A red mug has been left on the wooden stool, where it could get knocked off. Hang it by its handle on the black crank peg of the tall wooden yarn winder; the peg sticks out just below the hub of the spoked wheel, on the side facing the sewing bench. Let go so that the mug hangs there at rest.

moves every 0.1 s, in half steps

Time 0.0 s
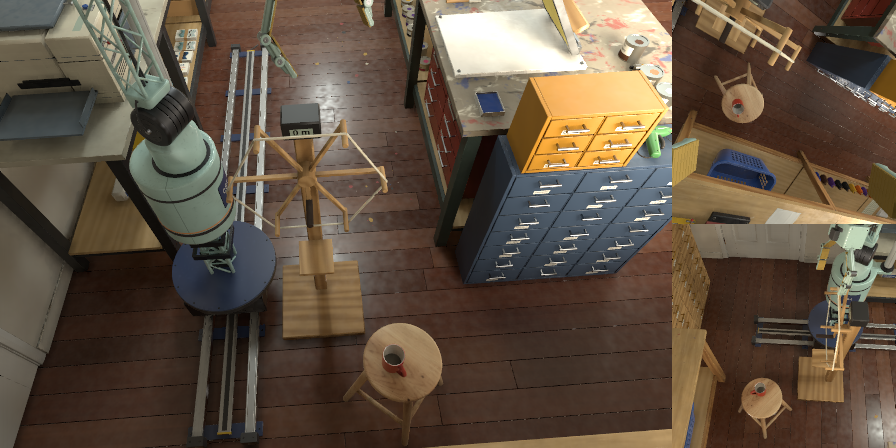C556 R500641456541590484584469544176e357570516

hold
R505514496497504499500
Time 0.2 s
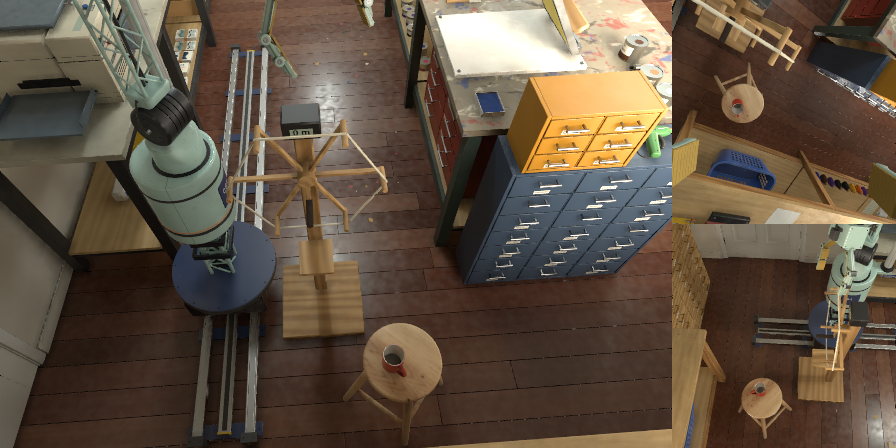C556 R500641456541590484584469544176e357570516

R510536488495508493500
R520560480492512490500
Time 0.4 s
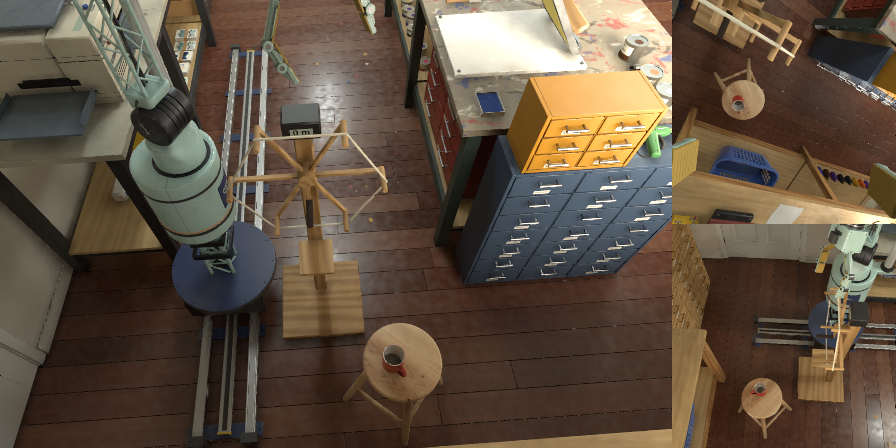C556 R501644455542589482585469542176e356570516

R523578472491516486500
R530590467489518483500
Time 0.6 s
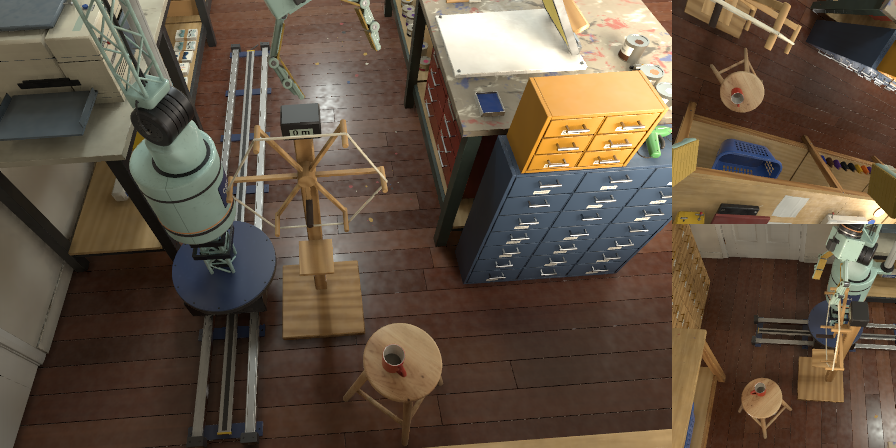C556 R504655451545586476586465537176e357570516

R531598463488518481500
R530598461492516479500
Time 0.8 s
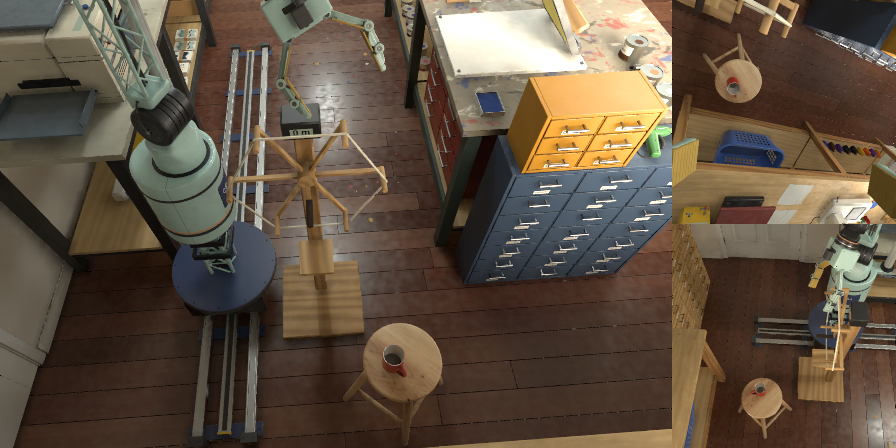C556 R508665447549582470586461533176e359570515

R533602457494516479500
R532602454498514477500
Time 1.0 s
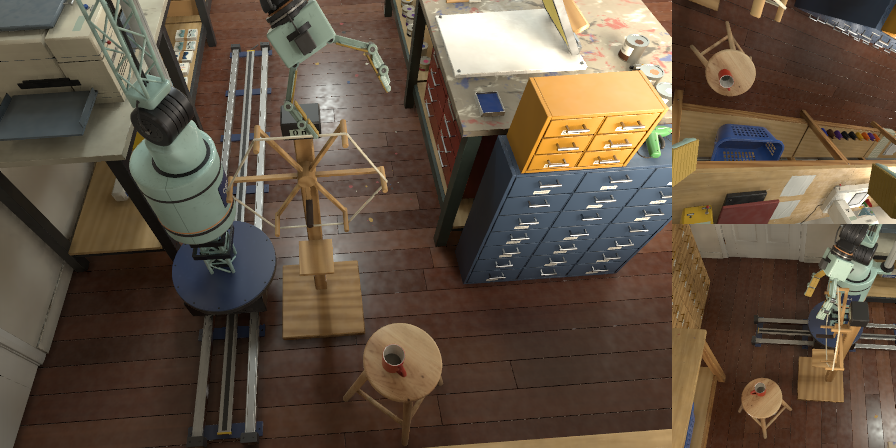C556 R511676443552578466585455529176e363570514

R532600456500512478500
R531600458505510479500
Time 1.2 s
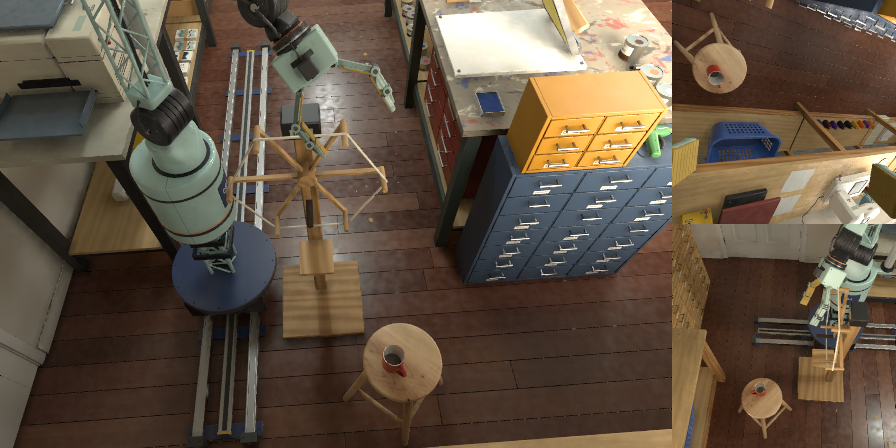C556 R515686438557575465582449525176e369570511

R532602460507508478500
R529596463509508479500
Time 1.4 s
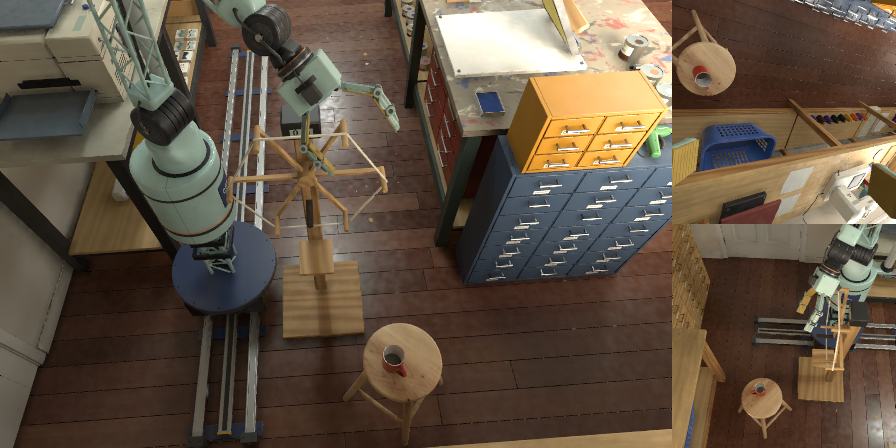C556 R517694435560572465580444522176e377570507

R523580470511506483500
R520570473512506487497
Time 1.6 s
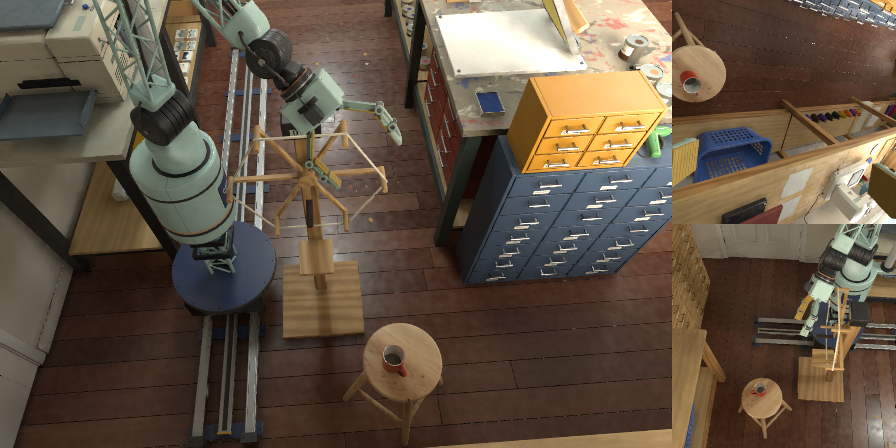C556 R521705432564569467576437516176e385571503

R521576471517506487500
R525594469522504485494
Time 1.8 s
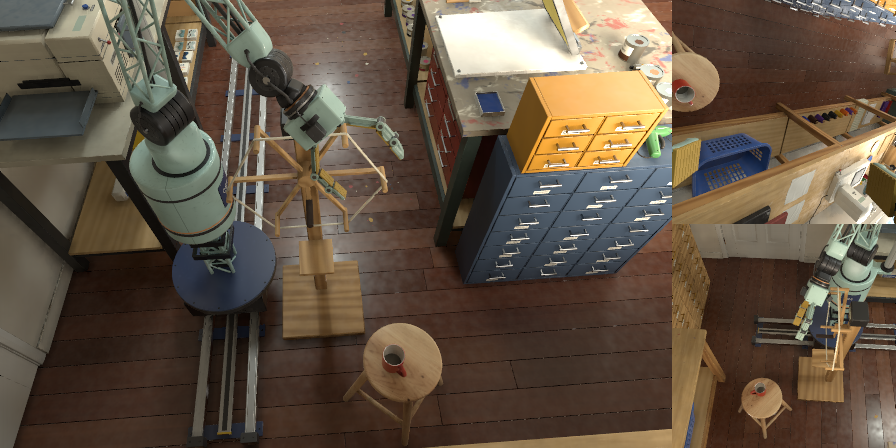C556 R522711429566569469574434512173e392572498

R525606469526506484500
R521610471528506485495
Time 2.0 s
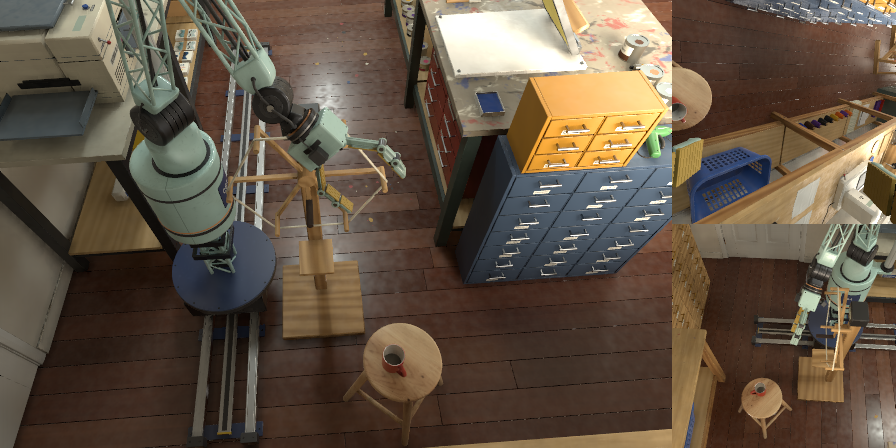C556 R525722426569567475570429504169e402575489

R519610471532508488500
R516610470534508489496
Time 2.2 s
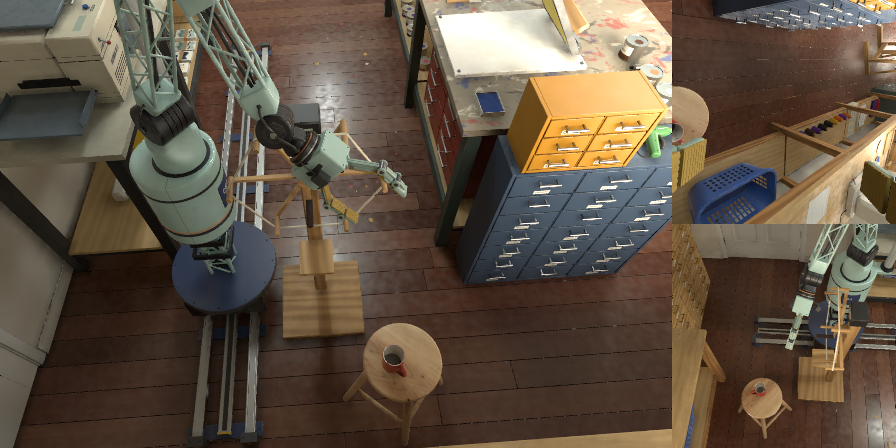C556 R528737423572567482566426491162e413580479

R516612468535508491500
R511610468536508493496
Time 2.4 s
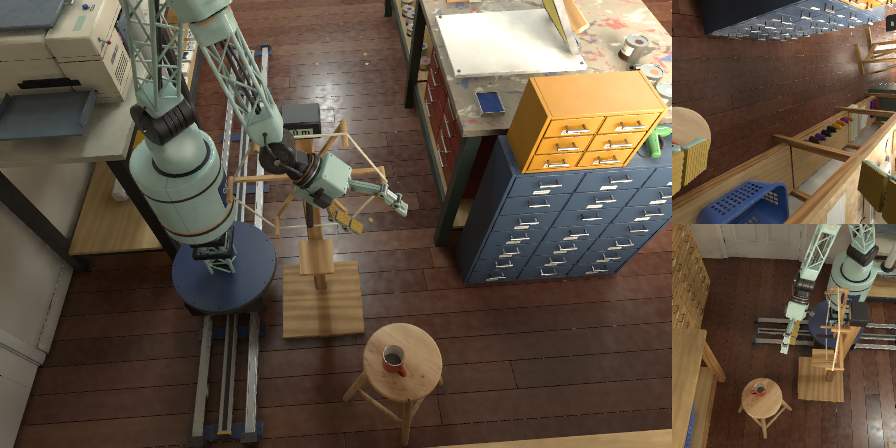C556 R529748419574566488564426480157e422586467

R508610465536508495500
R507608463535510497496
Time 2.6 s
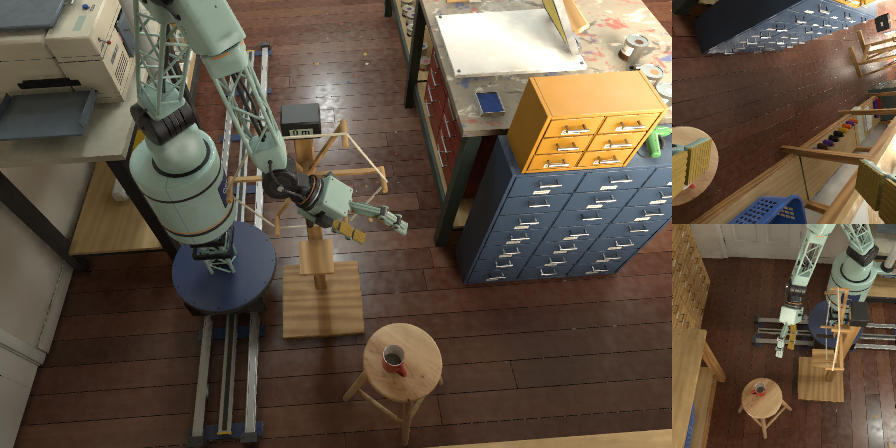C556 R530760416575566495561428468153e430593455

R504608460533510498500
R505608457533510498496
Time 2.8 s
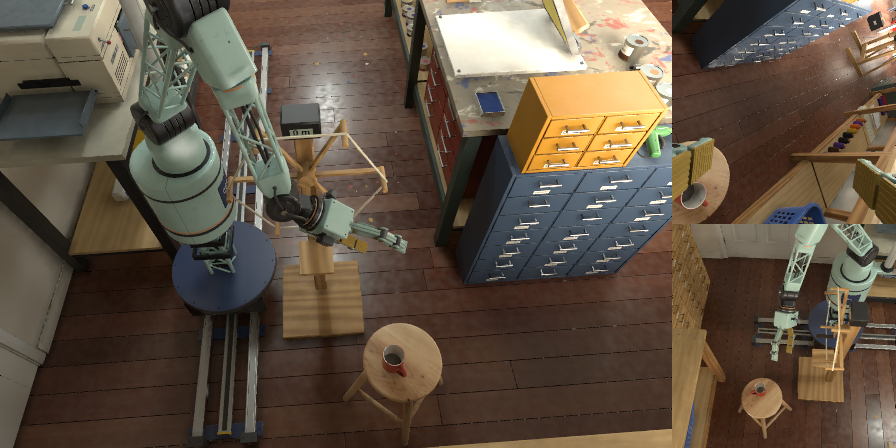C556 R531771412575566500560432457149e437602444

R501608452534510500500
R503606452532510501500
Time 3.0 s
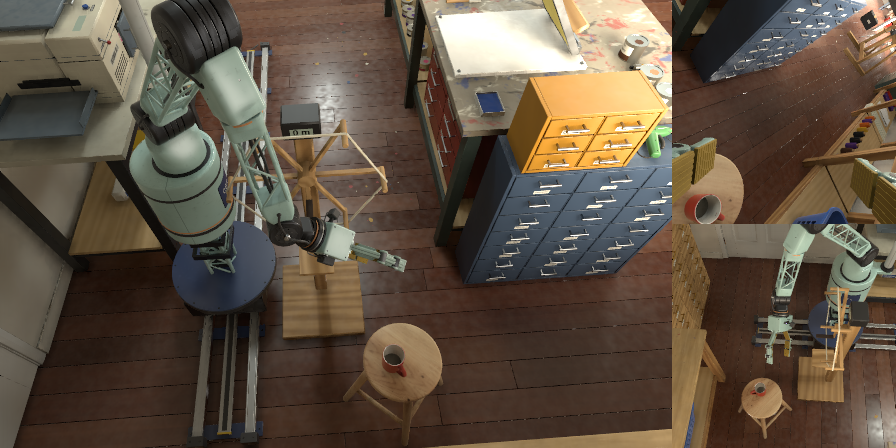C556 R531782407575566506558439446148e442612432

R501602452529510502500
R500602451527510505500
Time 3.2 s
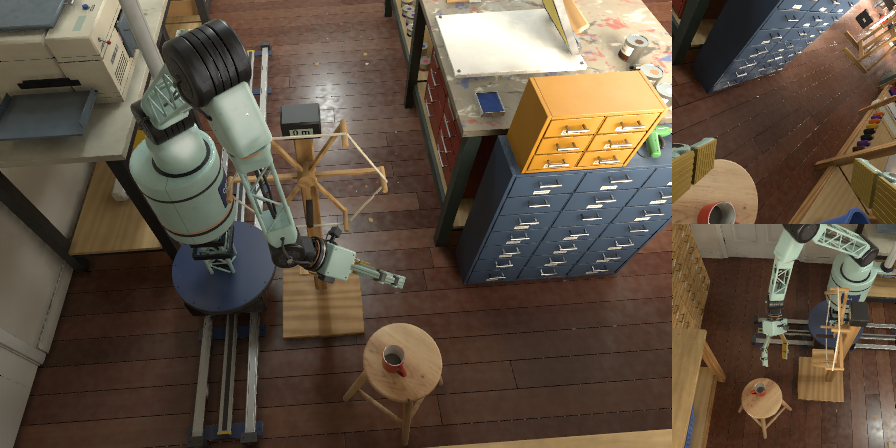C556 R531790403575566509557444440148e445622421

R501604446527510505500
R501602446525510503500
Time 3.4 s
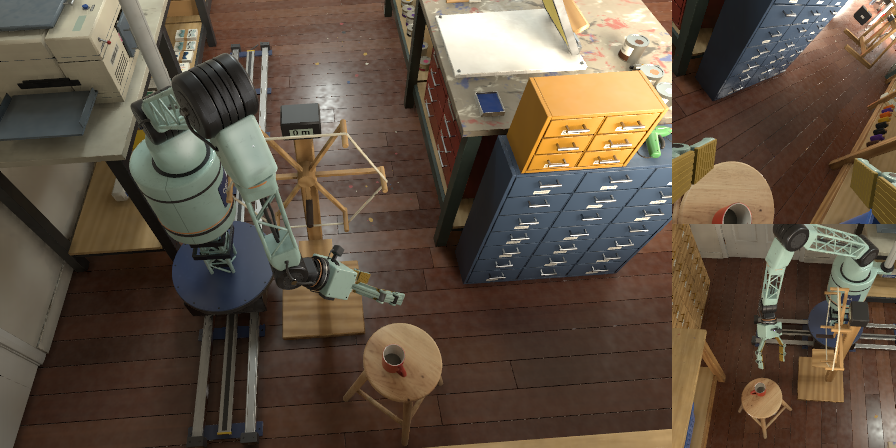C556 R532804396574566515556454431148e448632412

R501602446523510504500
R502600448521508505500
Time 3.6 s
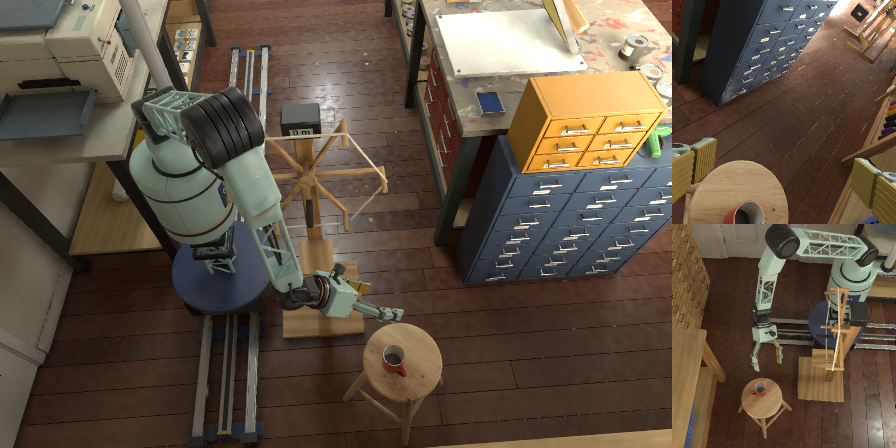C556 R532815391573565519554461426148e450644403

R503602445519508506500
R505602447519508506500
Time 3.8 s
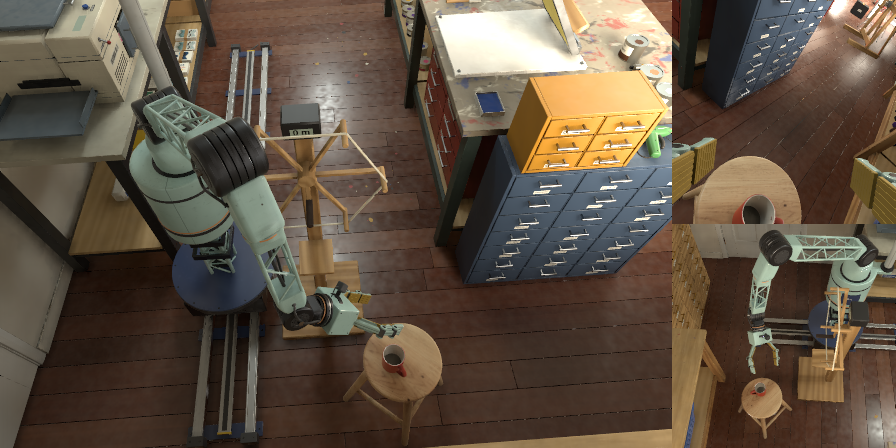C556 R532826385572565523554469422148e451655396

R506602448517508506500
R506602448517508504500
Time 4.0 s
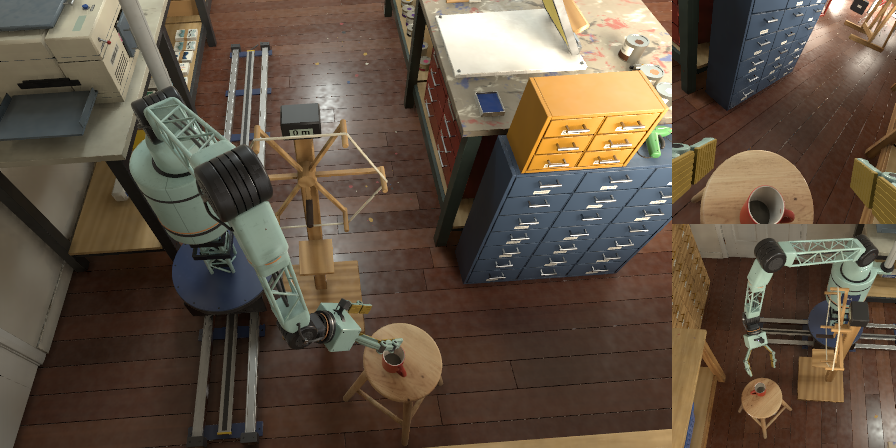C556 R533837380571565527553476419148e452666389

R507602450517508504500
R507604452515508505500
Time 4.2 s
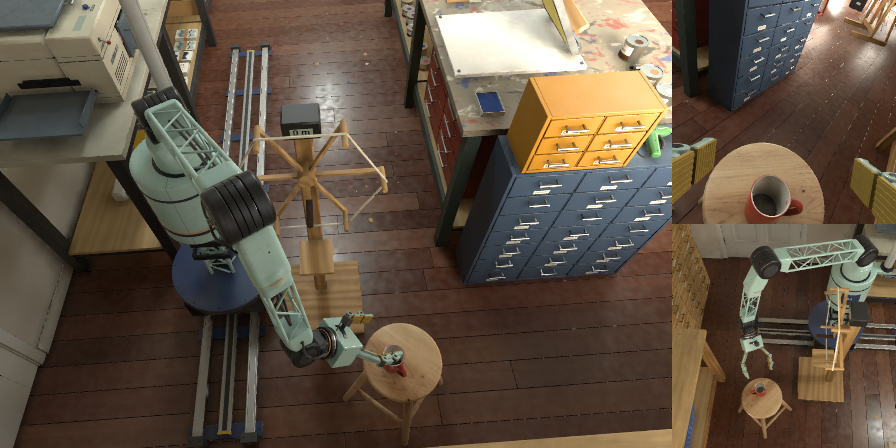C556 R533845376570564530552481417148e452679384

R510606458513506506500
R514606463513506506500
